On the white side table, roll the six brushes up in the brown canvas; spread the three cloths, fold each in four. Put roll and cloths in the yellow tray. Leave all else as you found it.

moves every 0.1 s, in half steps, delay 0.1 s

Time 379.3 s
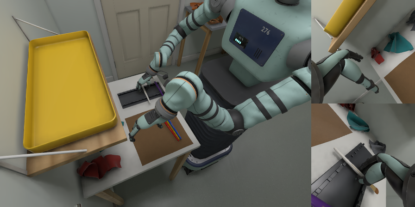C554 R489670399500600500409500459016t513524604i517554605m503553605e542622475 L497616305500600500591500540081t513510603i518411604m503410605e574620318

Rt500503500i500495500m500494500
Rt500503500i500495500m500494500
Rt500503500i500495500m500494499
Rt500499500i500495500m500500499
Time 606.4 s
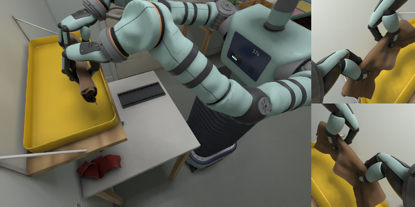C554 R447566337470591472430459442000t514529604i518545606m503539604e508571419 L457565314459591497590541514001t514472604i518456606m504461603e558572304

R486500493 L486502493501500498500
R495500497500500500500 L496500498
L502498501
hold
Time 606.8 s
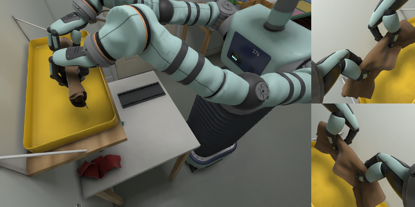C554 R442567335471592472429460442000t514529604i518545606m503539604e511569414 L452566312461592497591539514001t514472603i518456606m504461603e557568309

hold
hold
hold
hold
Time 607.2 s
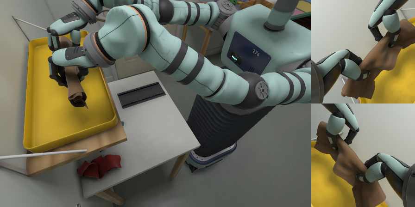C554 R442567335471592472429460442000t514529604i518545606m503539604e511569414 L452566312461592497591539514001t514472604i518456606m504461603e557568310

hold
hold
hold
hold
